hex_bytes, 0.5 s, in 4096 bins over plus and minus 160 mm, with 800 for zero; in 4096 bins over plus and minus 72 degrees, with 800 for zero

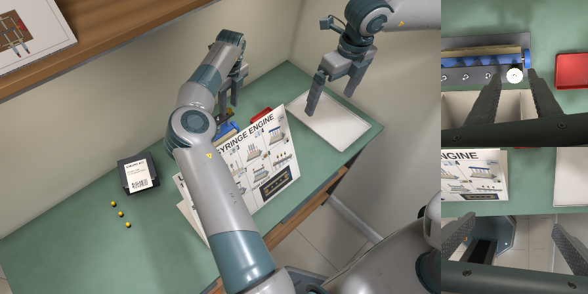R 297 611 564, 0 100 0, 87 0 49, 128. L 26 790 702, 0 100 0, 70 0 71, 44. Base. Camera 977, 0 83 56, 100 0 0

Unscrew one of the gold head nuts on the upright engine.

8008008008008008000007FE802869800800800A75800800800
